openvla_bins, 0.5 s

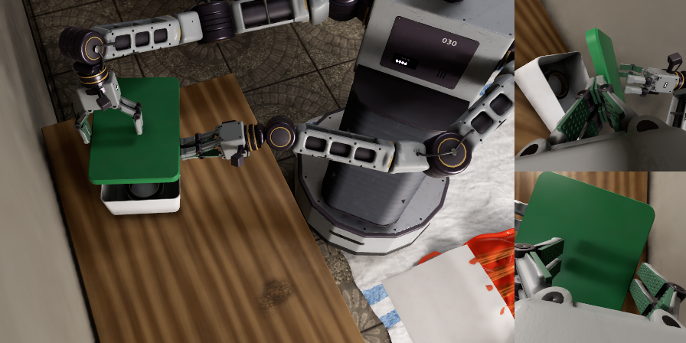R -340 -91 1325, 13 76 64, -99 17 0, 112. L -172 -56 1349, -98 16 9, -15 -46 -87, 0. Camera 1362, 5 -49 -87

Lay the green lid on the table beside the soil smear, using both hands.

129 128 128 128 128 128 255 128 129 128 128 128 128 0
